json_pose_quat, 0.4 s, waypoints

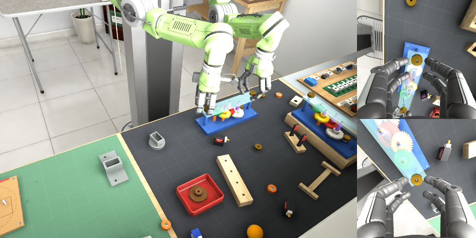R 413 -68 102, -3 -5 -100, 87 -50 0, 32, tips 18 -24 146, 18 24 147, -18 21 146, -18 -21 146. L 425 139 103, 1 -5 -100, 98 21 0, 32, tips 18 24 147, 18 -24 146, -18 -23 146, -18 22 146. Base. Camera 953 -506 688, -61 39 -69, 49 87 6
{"right": {"position": [0.413, -0.068, 0.102], "rotation": [0.013, 0.866, 0.499, -0.023], "gripper": 0.032, "thumb": [0.018, -0.024, 0.146], "index": [0.018, 0.024, 0.147], "middle": [-0.018, 0.021, 0.146], "ring": [-0.018, -0.021, 0.146]}, "left": {"position": [0.425, 0.139, 0.103], "rotation": [0.021, 0.626, 0.779, -0.017], "gripper": 0.032, "thumb": [0.018, 0.024, 0.147], "index": [0.018, -0.024, 0.146], "middle": [-0.018, -0.023, 0.146], "ring": [-0.018, 0.022, 0.146]}, "base": [0.000, 0.000, 0.000]}

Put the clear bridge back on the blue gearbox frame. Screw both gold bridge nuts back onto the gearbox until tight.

{"right": {"position": [0.427, -0.069, 0.102], "rotation": [0.021, 0.569, 0.822, -0.016], "thumb": [0.019, -0.024, 0.146], "middle": [-0.018, 0.023, 0.147], "ring": [-0.018, -0.023, 0.146]}, "left": {"position": [0.436, 0.149, 0.103], "rotation": [0.025, 0.224, 0.974, -0.007], "thumb": [0.018, 0.024, 0.146], "index": [0.018, -0.024, 0.147], "ring": [-0.018, 0.023, 0.146]}}
